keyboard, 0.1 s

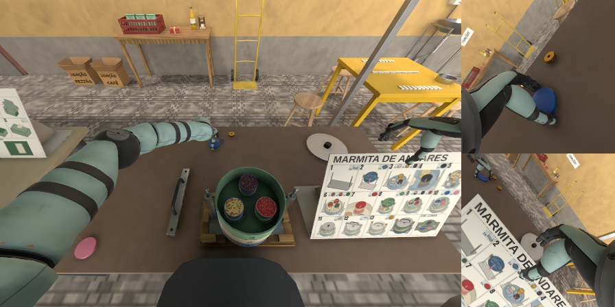R 415 290 254, -1 100 0, -17 0 99, 64, tips 13 1 104, 18 78 105, 4 77 105. L -81 565 532, 0 100 1, -17 1 -98, 66, tips 12 -2 106, 18 -80 106, 3 -81 105. Base. Head 0 43. Camera 577, 0 77 63, 100 0 0

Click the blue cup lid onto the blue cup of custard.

R> x1 L> z7 thumb 0 1 0
